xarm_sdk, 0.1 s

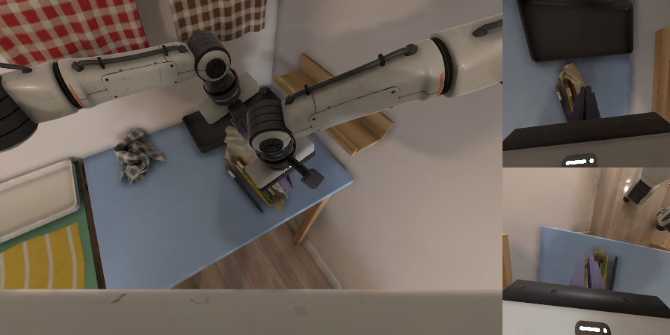R 413 -93 89, 15 -26 -95, -49 82 -30, 7. L 558 15 123, 22 -22 -95, 49 -81 30, 2. Base. Head 0 56. Camera 141 0 572, 56 0 -83, 0 -100 0
right.set_servo_cartesian([413.4, -93.2, 88.9, -162.3, -0.1, -149.1])
right.set_gripper_position(49)
left.set_servo_cartesian([557.8, 14.7, 123.4, 162.2, -4.0, 32.6])
left.set_gripper_position(12)
base.move(0.0, 0.0, 0.0)
head.move(0.0, 55.9)

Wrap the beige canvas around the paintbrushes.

right.set_servo_cartesian([413.4, -93.2, 89.9, -162.3, -0.1, -149.1])
right.set_gripper_position(38)
left.set_servo_cartesian([557.8, 14.6, 124.4, 162.2, -4.0, 32.6])
left.set_gripper_position(0)
base.move(-0.2, 0.0, 0.0)
